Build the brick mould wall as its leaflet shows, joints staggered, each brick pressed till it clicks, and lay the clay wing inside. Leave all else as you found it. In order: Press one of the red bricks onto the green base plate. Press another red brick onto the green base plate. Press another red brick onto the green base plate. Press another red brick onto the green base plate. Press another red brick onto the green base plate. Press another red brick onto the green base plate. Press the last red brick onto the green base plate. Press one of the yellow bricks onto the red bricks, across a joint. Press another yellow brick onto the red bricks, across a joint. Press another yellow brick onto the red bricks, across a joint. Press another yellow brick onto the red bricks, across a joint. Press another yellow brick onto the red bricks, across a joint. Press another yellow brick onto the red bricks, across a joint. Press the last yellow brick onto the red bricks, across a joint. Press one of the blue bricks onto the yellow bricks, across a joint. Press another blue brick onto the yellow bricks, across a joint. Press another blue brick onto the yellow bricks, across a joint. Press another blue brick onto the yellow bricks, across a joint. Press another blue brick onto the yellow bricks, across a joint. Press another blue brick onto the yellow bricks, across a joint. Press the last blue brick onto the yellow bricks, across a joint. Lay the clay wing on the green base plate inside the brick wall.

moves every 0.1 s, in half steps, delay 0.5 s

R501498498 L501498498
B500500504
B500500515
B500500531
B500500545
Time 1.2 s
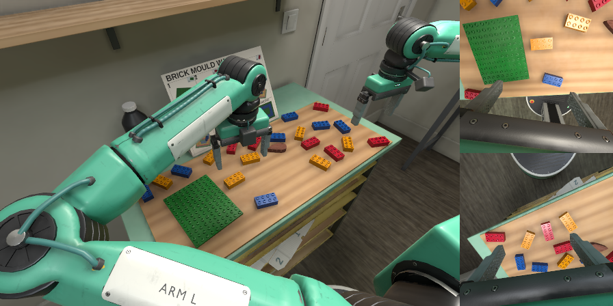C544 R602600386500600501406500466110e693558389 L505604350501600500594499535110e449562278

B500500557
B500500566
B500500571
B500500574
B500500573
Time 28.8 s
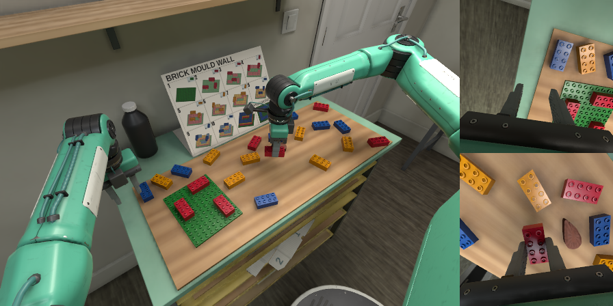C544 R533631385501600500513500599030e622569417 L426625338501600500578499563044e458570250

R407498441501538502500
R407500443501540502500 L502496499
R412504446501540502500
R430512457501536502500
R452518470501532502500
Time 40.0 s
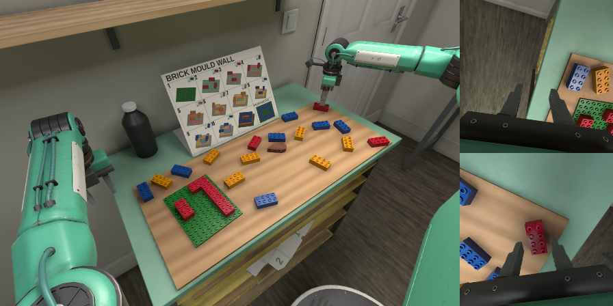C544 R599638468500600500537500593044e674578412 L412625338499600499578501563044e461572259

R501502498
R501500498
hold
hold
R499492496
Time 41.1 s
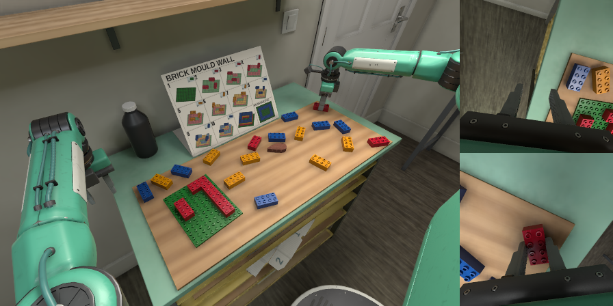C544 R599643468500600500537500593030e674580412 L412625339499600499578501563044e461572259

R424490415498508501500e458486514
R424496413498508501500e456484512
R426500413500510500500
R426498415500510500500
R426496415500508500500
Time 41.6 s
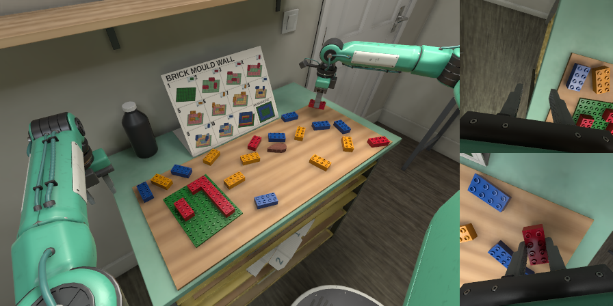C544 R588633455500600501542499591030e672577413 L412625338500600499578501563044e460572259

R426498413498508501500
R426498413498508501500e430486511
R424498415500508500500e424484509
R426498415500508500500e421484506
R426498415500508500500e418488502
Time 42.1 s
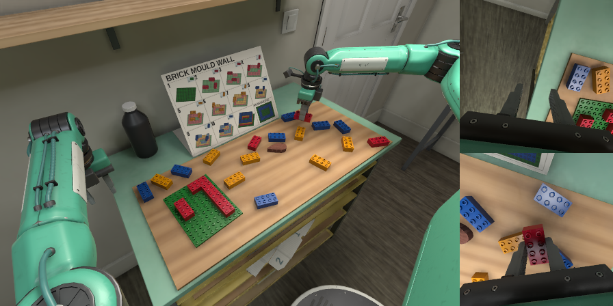C544 R568632433500600501549499587030e661574415 L412625338500600499578501563044e461572259

R426496415500508500500e415488499
R426498415500510500500e407490495
R426498415500510500500e404490489
R426498415498508501500e404492485
R427498417499508502500
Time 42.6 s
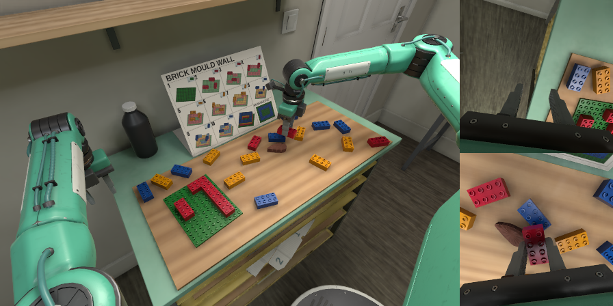C544 R548633411500600500556500583030e643570418 L412625338500600499578501563044e460571259

R427500417501508502500
R426498415500508500500
R426498415500508500500
R427498417501508502500
R427498417501508502500e408494453
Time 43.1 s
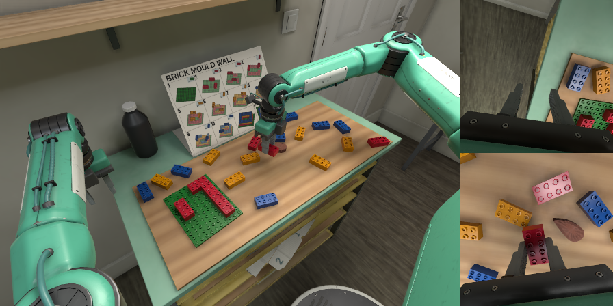C544 R526632387500600500563500578030e614566415 L411625338500600500578501563044e460571259

R427498417500510500500
R427498417500510500500
R427498417501508502500
R427498417501508502500
R429498416499508502500
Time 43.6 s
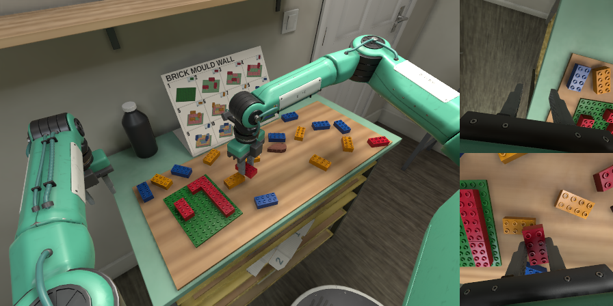C544 R509632367500600500568500573030e594566407 L411625338500600500578501563044e460571259

R429500418499508502500
R433502423501508502500
R445508438501508502500
R463512456501508502500
R481512478
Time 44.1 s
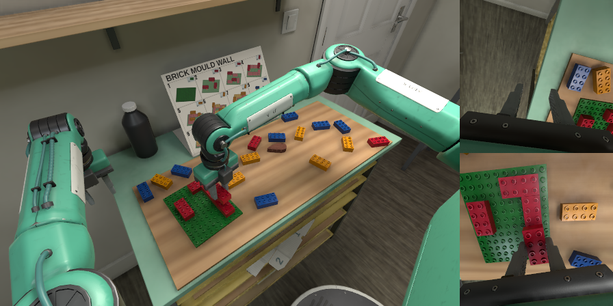C544 R489632345501600500574499567030e571565391 L411625338500600500578501563044e460571259

R495508491500502500500
R502504499
hold
hold
hold
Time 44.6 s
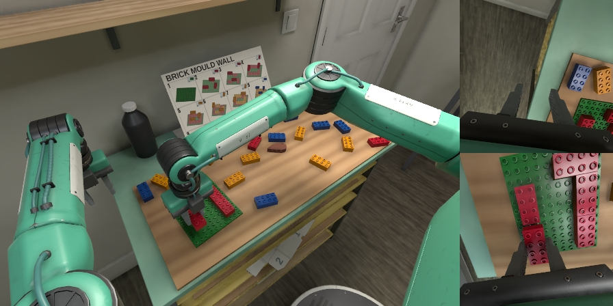C544 R474635329500600500579500562030e555568374 L411625338500600500578500563044e460571259

hold
hold
R507498502
hold
R505498503
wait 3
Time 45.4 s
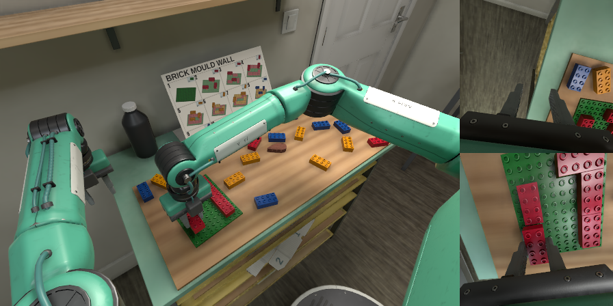C544 R474636328500600500579500562030e554569373 L411625338500600500578501563044e460571259

R505498496
R505500496502500501500
R505504496
R504508499
R504514499
R502516501
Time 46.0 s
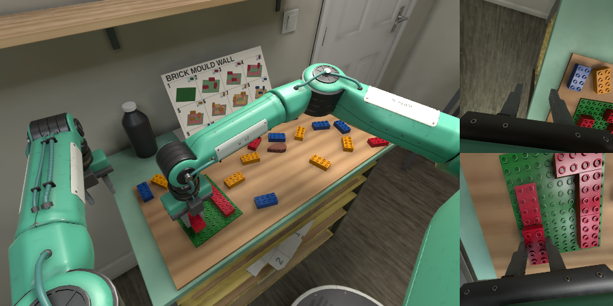C544 R474636329500600500579500562030e555569373 L411625338500600500578501563044e460571259

R502516501
R502512501
R502510501
R502510501
R502522499
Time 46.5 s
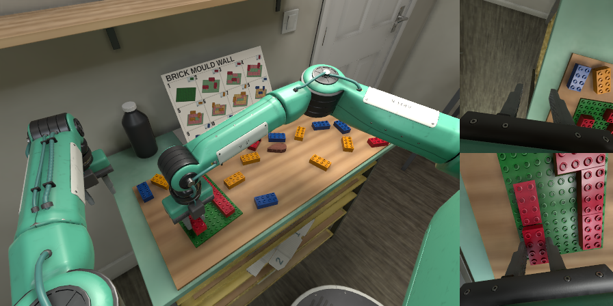C544 R474639328500600501579499562030e555570373 L411625338500600500578501563044e460571259

R502534499
R502540499
hold
R502520501
R502504501
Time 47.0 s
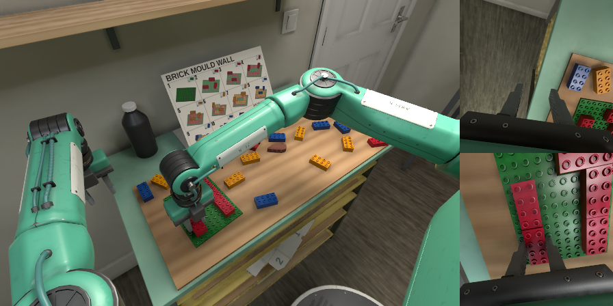C544 R474642329499600501579500562030e554572373 L412625338500600500578501562044e460571259

R502500501
hold
hold
hold
R504498499500500500514
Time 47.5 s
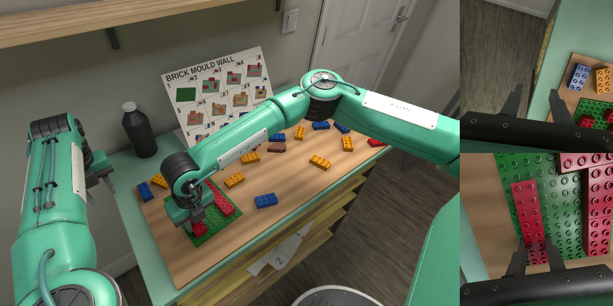C544 R474643328499600501579500561030e554573373 L412626338500600500578501562044e461572259

R504496499
hold
hold
R504490501
R504478501
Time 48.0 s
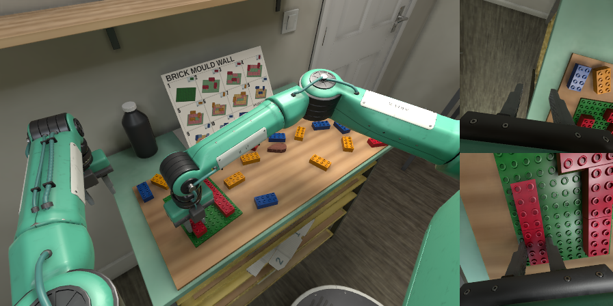C544 R474643329499600501579500562030e554573373 L411625338500600500578501563044e460571259

R509458504500496500500
R521446509500492500500
R545448521500488500500
R572462534500486500500
R591480545498482499500
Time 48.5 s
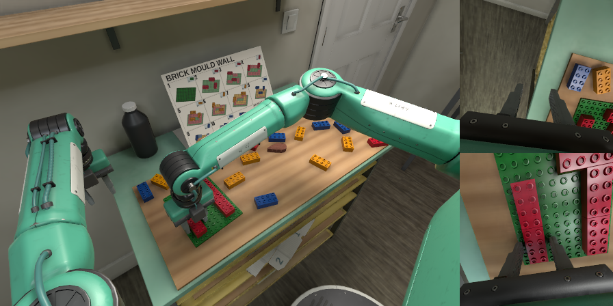C544 R474641329500600501579499562044e554572373 L411625338500600500578501563044e460571259

R601492551498482499500e575486575
R606500552499482498500
R607502549500482500500
R608504551500482500500
R608504553499482498500
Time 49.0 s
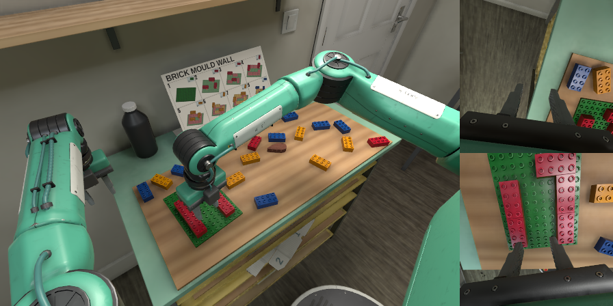C544 R485630334499600502573500569044e561565381 L411625338500600500578500563044e460571259

R606504552499482498500
R606506552499482498500
R606506552499482498500
R606504552499482498500e608508538
R605504550500482500500e612508531
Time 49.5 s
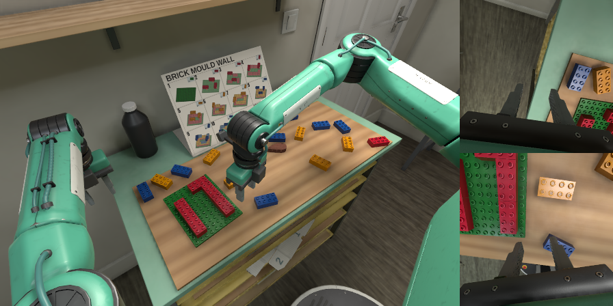C544 R515631349499600501559500581044e588562403 L411625338500600500578501563044e460571259

R605504550500482500500e619510525
R605504550499482498500
R603504550499482498500
R603504550500482500500
R603504550502482499500
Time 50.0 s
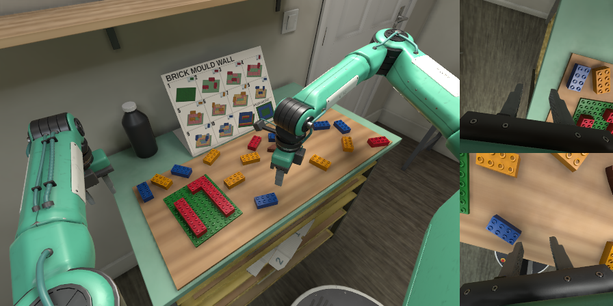C544 R539632361499600500546500589044e611564413 L411625338500600500578501562044e460571259

R605504550502482499500
R603504548499482498500
R603502548499482498500e630532462
R601502551500484500500e629532449
R603504550502482499500
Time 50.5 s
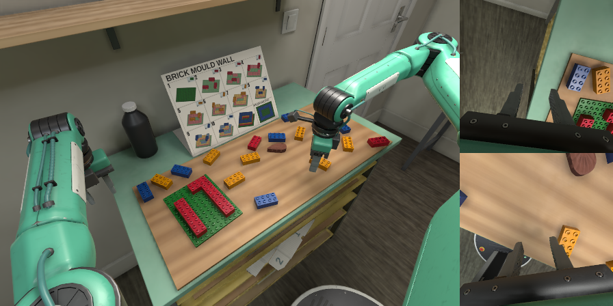C544 R566634374499600500531500595044e645569417 L412625338500600500578501562044e460571259

R603504548502482499500
R601502549502482499500
R601502549500482500500
R601504551499482498500
R601504549501482498500e570540422
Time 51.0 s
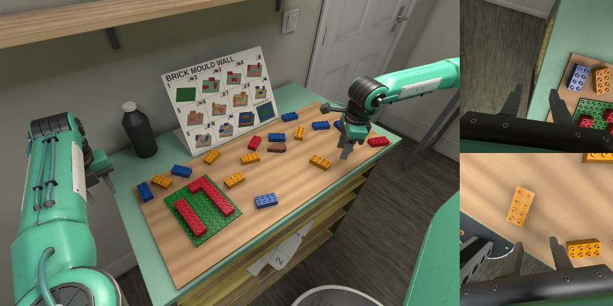C544 R593635388499600500516500599044e681578409 L412625338500600500578501562044e460571259

R593504545502482499500e555536429
R580502540502482499500e544532440
R555500526501486498500
R528498513501490498500
R509498504
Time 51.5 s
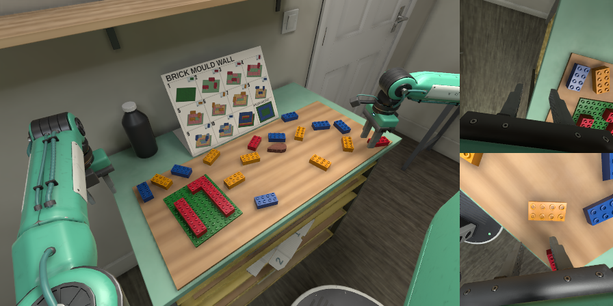C544 R620636401499600500499500600044e710590388 L412625338500600500578501563044e461572259

hold
R501498498500500500500
hold
hold
hold
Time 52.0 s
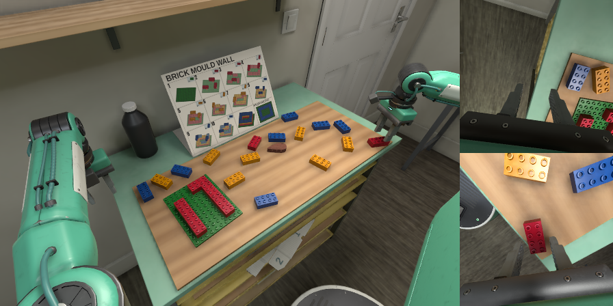C544 R636637409500600500486500599044e720597374 L412625338500600499578501563044e461572259

hold
R497498497
R495498495
hold
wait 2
R501510496
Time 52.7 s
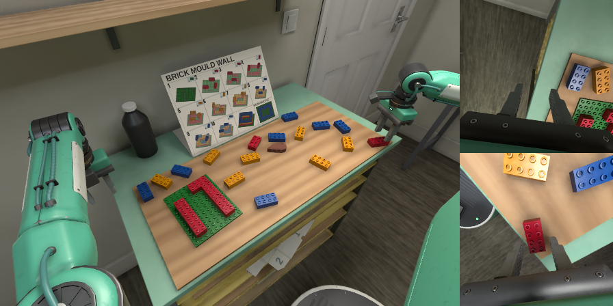C544 R636637409500600500486500599044e720597374 L412625338499600499578501562044e461572259

R498522494
R499528496
R501528496
R501520498
R501508498500498500476
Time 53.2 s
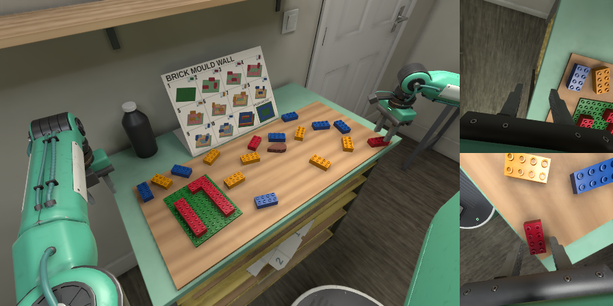C544 R635637409500600500486500599044e720596374 L412625338499600499578501563044e461572259

R499502498
R499502496
hold
R499500496
R499492496
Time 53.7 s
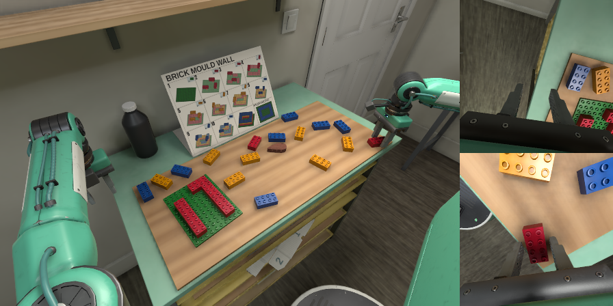C544 R635644409500600500486500599044e721596373 L412625338499600499578501563044e461572259

R496480495
R480460487500496500500
R458446476502494499500
R432448463500492500500e452484565
R412460454500490500500
